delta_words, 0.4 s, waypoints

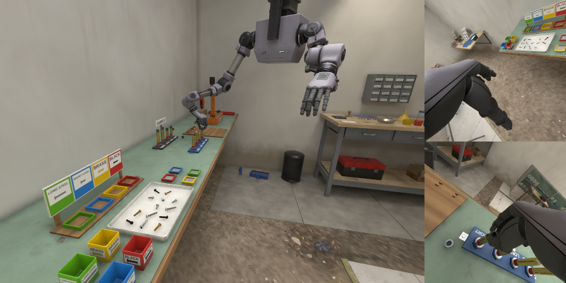R -69 369 1468, 0 100 0, 97 0 -23, 10, tips 15 35 124, 22 61 125, 5 60 125, -11 40 62, -27 38 56. L 365 110 738, 0 100 0, 66 0 75, 96, tips 15 12 123, 26 -105 124, 5 -106 125, -16 -106 122, -40 -102 103. Base. Camera 464, 1 31 95, 100 -2 0

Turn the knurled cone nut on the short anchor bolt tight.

R left 2 down 1 away 2 cw 39 close 10t502515495i499491497m500493497r500501495l500501497 L right 0 B500500500
